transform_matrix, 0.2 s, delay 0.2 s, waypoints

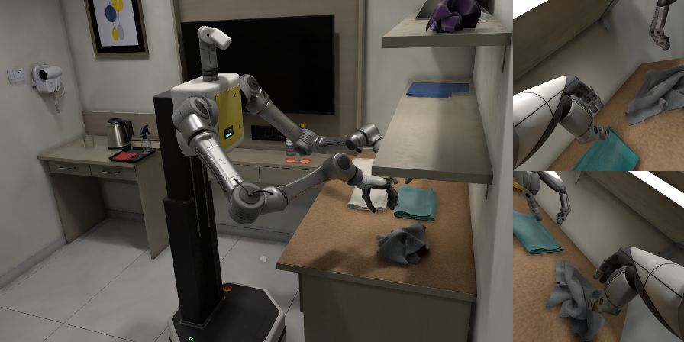R 724 -91 169, 23 11 -97, 88 40 26, 40, tips 14 23 134, 25 79 136, 6 79 135, -11 79 131. L 767 161 167, 30 -14 -94, -85 40 -33, 39, tips 14 -23 134, 25 -78 135, 7 -78 136, -12 -79 131. Base. Camera 895 -1561 887, -37 86 -36, 93 37 -7
right matrix: -0.415 0.880 0.232 0.724 0.910 0.400 0.108 -0.091 0.002 0.256 -0.967 0.169; gripper: 0.040; thumb: 0.014 0.023 0.134; index: 0.025 0.079 0.136; middle: 0.006 0.079 0.135; ring: -0.011 0.079 0.131
left matrix: -0.424 -0.854 0.301 0.767 -0.906 0.401 -0.139 0.161 -0.002 -0.332 -0.943 0.167; gripper: 0.039; thumb: 0.014 -0.023 0.134; index: 0.025 -0.078 0.135; middle: 0.007 -0.078 0.136; ring: -0.012 -0.079 0.131
base: 0.000 0.000 0.000

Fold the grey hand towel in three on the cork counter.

right matrix: -0.414 0.880 0.232 0.723 0.910 0.401 0.103 -0.088 -0.002 0.254 -0.967 0.170
left matrix: -0.425 -0.853 0.302 0.766 -0.905 0.400 -0.143 0.164 0.002 -0.335 -0.942 0.168; gripper: 0.038; index: 0.025 -0.079 0.135; middle: 0.007 -0.077 0.136; ring: -0.012 -0.078 0.131
base: 0.011 -0.017 0.000
